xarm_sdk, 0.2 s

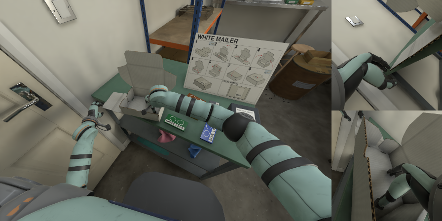R 488 193 12, 3 2 -100, 73 68 3, 81, tips 13 -11 102, 18 89 104, 3 91 105. L 428 480 0, 59 29 -75, -67 -34 -66, 34, tips 13 -16 104, 18 -63 105, 4 -63 105. Base. Camera 135 17 502, 57 15 -81, 21 -98 -3
right.set_servo_cartesian([488.0, 193.1, 12.5, 178.2, 0.2, 133.0])
right.set_gripper_position(850)
right.move_thumb(12.7, -10.9, 102.3)
right.move_index(17.8, 89.0, 104.3)
right.move_middle(3.4, 91.0, 104.9)
left.set_servo_cartesian([428.0, 479.9, 0.1, -138.7, -0.2, -63.4])
left.set_gripper_position(360)
left.move_thumb(13.0, -16.0, 104.1)
left.move_index(17.6, -62.5, 105.4)
left.move_middle(3.9, -63.0, 105.5)
base.move(0.0, 0.0, 0.0)

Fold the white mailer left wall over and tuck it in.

right.set_servo_cartesian([488.4, 193.2, 1.9, 178.0, 0.1, 133.0])
right.set_gripper_position(773)
right.move_thumb(14.6, -5.5, 103.5)
right.move_index(17.8, 89.7, 104.0)
right.move_middle(4.4, 86.2, 106.6)
left.set_servo_cartesian([445.5, 478.2, -4.5, -138.1, 0.2, -61.9])
left.set_gripper_position(366)
left.move_thumb(13.1, -16.1, 104.1)
left.move_index(17.0, -62.3, 104.8)
left.move_middle(3.9, -63.1, 105.5)
